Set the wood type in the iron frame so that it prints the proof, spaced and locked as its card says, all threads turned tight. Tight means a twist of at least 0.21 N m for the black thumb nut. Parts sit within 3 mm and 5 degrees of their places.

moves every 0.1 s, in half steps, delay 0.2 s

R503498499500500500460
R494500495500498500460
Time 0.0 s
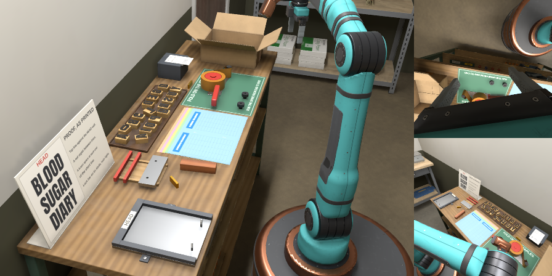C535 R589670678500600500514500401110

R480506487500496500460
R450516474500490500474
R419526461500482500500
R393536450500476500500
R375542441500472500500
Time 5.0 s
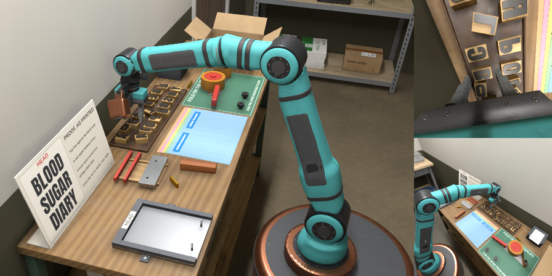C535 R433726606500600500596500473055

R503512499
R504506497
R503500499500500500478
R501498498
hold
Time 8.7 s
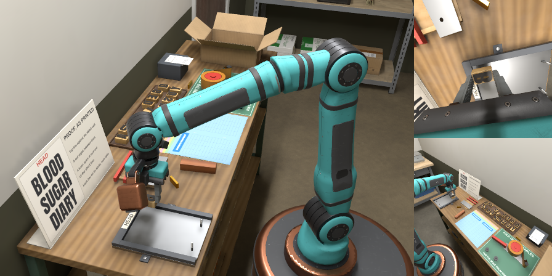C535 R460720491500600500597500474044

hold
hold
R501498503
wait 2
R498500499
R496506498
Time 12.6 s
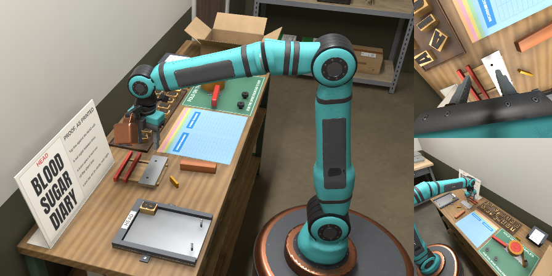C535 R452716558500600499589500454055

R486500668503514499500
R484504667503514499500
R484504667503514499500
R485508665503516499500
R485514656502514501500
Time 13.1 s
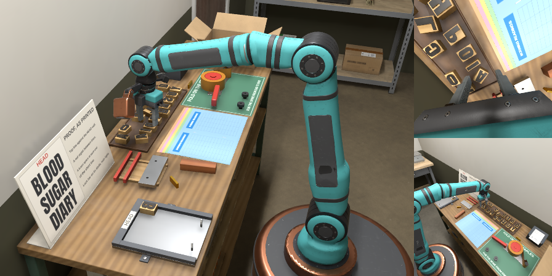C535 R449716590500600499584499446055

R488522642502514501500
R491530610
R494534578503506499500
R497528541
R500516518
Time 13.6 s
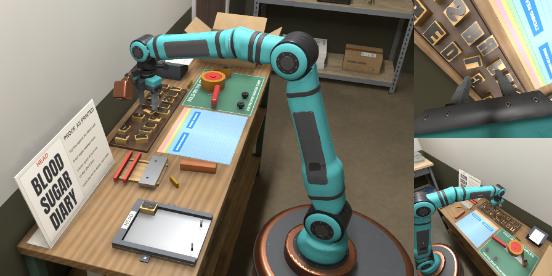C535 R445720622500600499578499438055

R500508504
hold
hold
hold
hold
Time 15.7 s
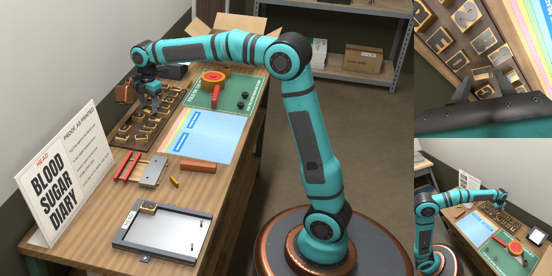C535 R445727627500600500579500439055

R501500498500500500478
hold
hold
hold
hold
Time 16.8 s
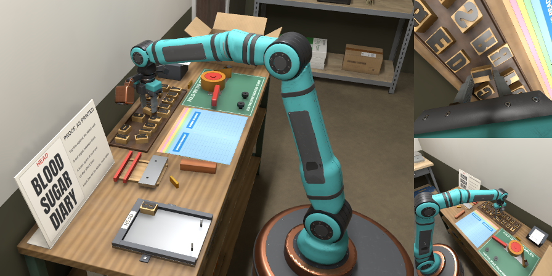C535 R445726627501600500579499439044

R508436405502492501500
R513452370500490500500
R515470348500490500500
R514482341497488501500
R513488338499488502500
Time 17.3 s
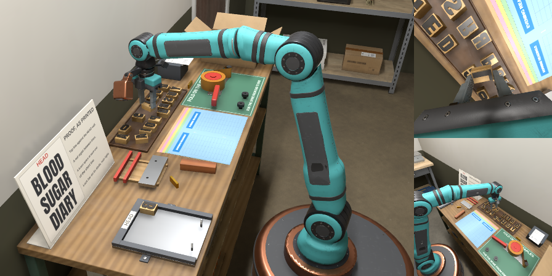C535 R446714610500600501582500442044

R513492338497486501500
R514494336498488499500
R516494337498488499500
R514496336498488499500
R516496337497486501500
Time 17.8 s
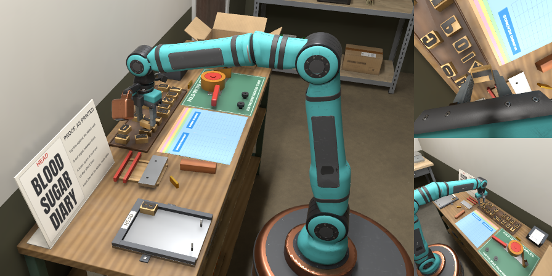C535 R449712576500600501587500450044

R514498336497486501500
R514498336497488501500
R514500336500488500500
R514502336498488499500
R514502336498488499500
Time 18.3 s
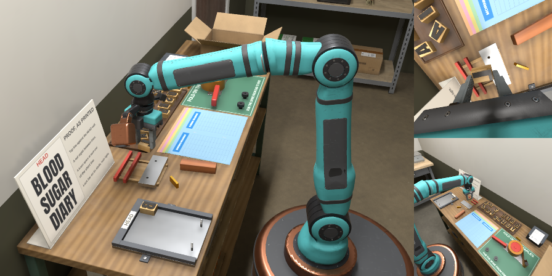C535 R452712542500600501591500458044

R514502336497488501500
R514504336497488501500
R513508338497486501500
R512514349498488499500
R512522362498488499500
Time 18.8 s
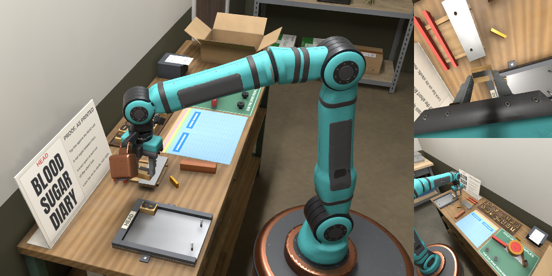C535 R455713508500600501594500467044

R509530395
R507534425497494501500
R502528461
R502518483
hold
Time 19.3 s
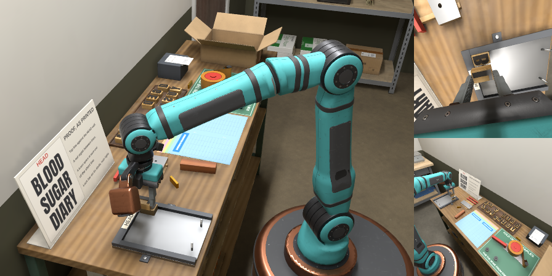C535 R457718484500600500596500473044

R502502501
hold
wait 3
R503498504
hold
hold
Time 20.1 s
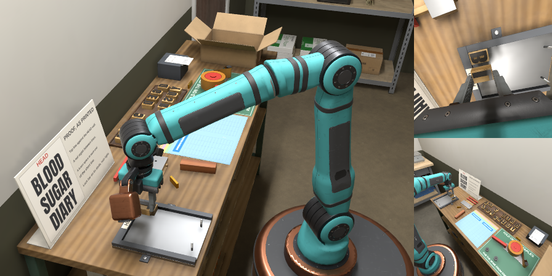C535 R457720482500600500596500474044

R501498503
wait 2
R502502501
R502508501
R500520500
R500530500
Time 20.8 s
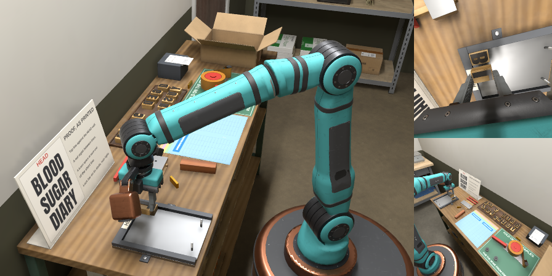C535 R457721483500600500596500474044

R500534500
R504530502
R504520505
R504510506
R502504505
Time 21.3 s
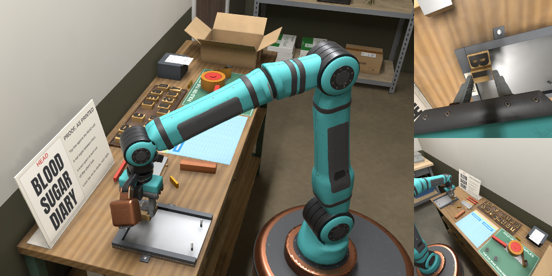C535 R457727483500600500596500474044

hold
hold
R503498504502500501510
R503498504500500500504
hold
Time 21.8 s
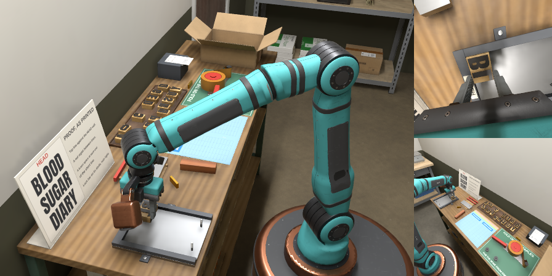C535 R457728483500600500596500474044

R502498501500500500500
R503496499
R503490499
R502480501
R502468501
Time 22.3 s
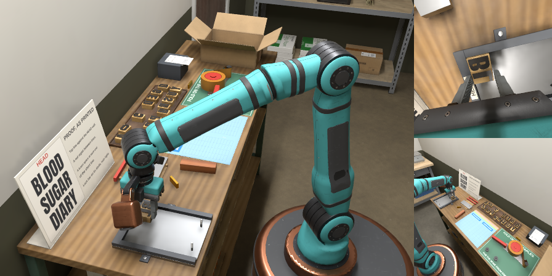C535 R457728484500600500596500473048

R502458514
R499448538
R497450577500500500507
R494460616
R493472645
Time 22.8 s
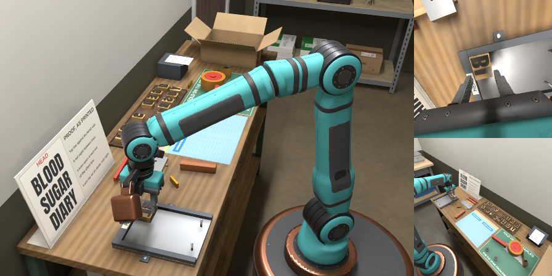C535 R457722485500600500596500474048

R492482660
R491488662
R490492664
R490494664
R490496664
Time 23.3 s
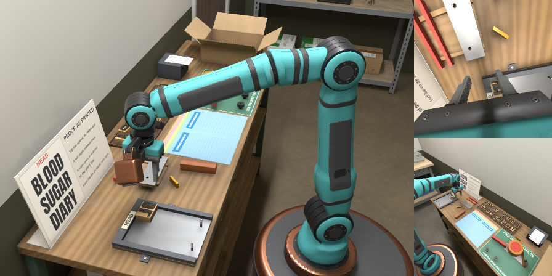C535 R455716514500600499596500474055

R492498664
R492498664
R492500664
R490500664
R490504664
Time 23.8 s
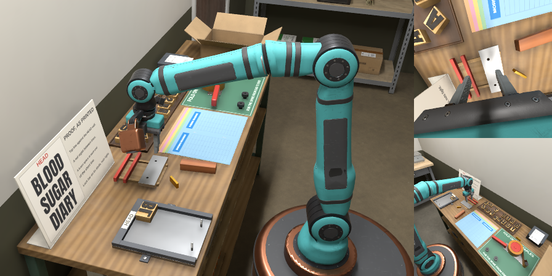C535 R453716548500600499596500474055

R491506662
R493512658503498499500
R492518647
R493526622
R495534589
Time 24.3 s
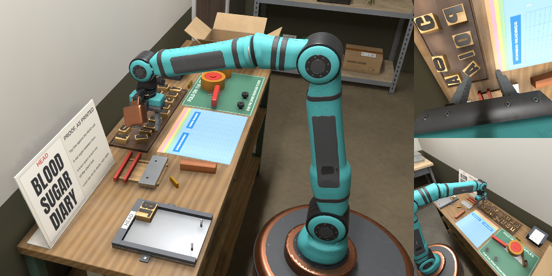C535 R450717586500600499597500474055

R498532553502500501500
R499524524
R503510508
R502504501
hold
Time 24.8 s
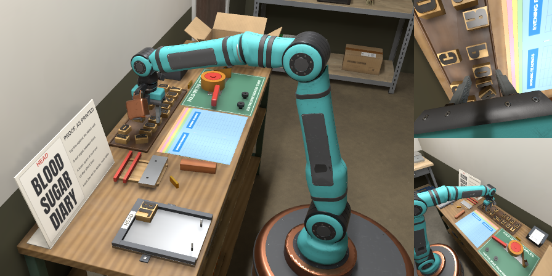C535 R449723601500600500597500474055

hold
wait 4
R504496497
hold
hold
R502498496
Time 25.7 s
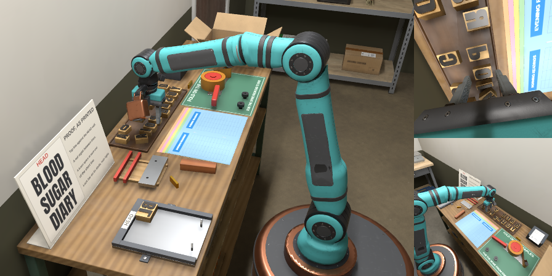C535 R449724601500600500597500474055

hold
hold
R501504498
R501512498
R501520498
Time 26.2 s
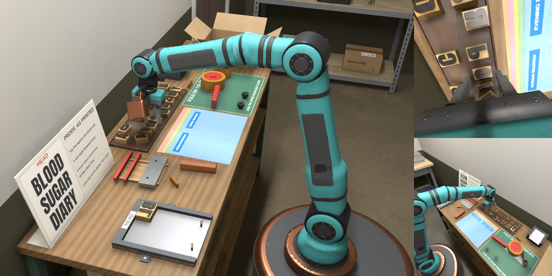C535 R449724601500600500597500474055

R501522498
R503518499
R503512499
R503506499
R501502498500500500478
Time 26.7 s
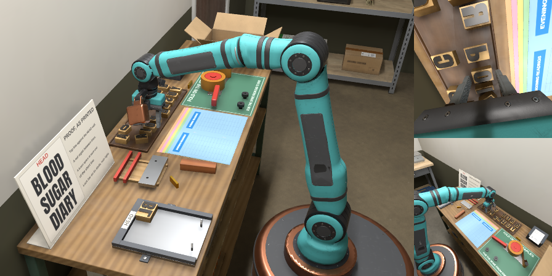C535 R449729601500600500597500474055

hold
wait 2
R503496499
R503490499
R503478499
R503460499
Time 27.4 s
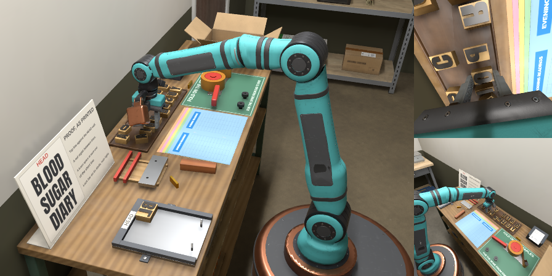C535 R449730601500600500597500474044

R502446496
R502432479
R504428453
R505436411
R508452376
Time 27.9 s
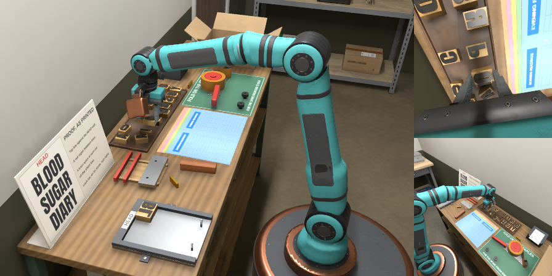C535 R449721600500600500597500474044

R508472353
R508482344
R509488343
R509492343
R509494343
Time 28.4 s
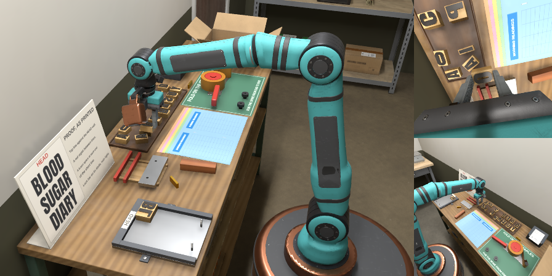C535 R450713573500600501597500474044

R509496343
R509496343
R509498343
R510500341
R510500341
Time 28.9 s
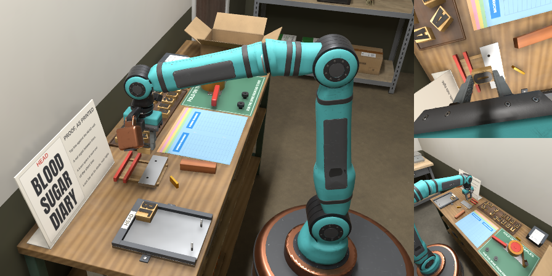C535 R452712540500600501597500474044

R509500343
R509502343497502501500
R509504343
R510508345
R507514355
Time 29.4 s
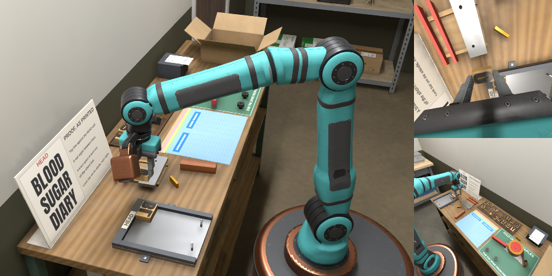C535 R454712507500600501596500474044

R506524370
R506532402
R505536433
R504528466
R501518485
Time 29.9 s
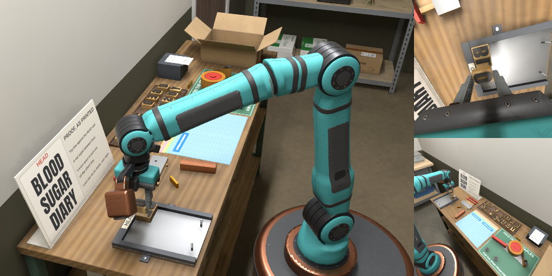C535 R455717479500600500596500473044

R501508498500500500500
hold
hold
hold
hold
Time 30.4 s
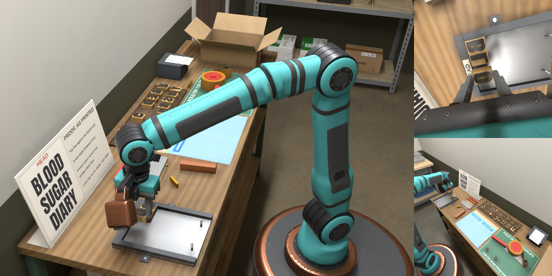C535 R456720476500600500596500474044

hold
R501498503
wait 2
R501502503
R501508503
R501520503
R502530501
R502532501
R502530501
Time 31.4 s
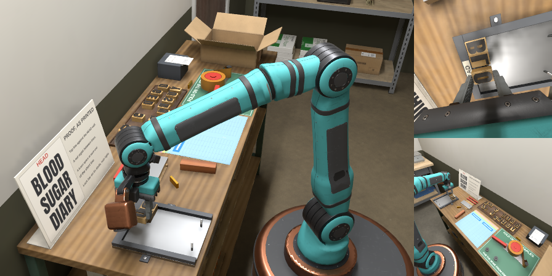C535 R455723477500600500596500474044

R503520504
R504510506
R504502506
R502500505
hold
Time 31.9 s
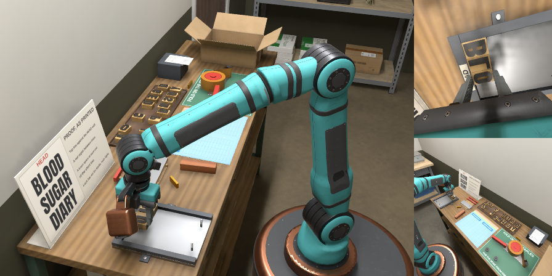C535 R456728477500600500596500473044

hold
R503500504500500500510
R503498504500500500504
hold
hold
R502494501
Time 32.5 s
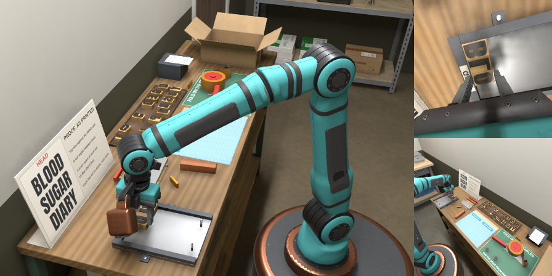C535 R456729477500600500596500473048

R502490501
R503480499
R503470499
R502458514500510500500
R502450539500528500500
R505450579500558500520
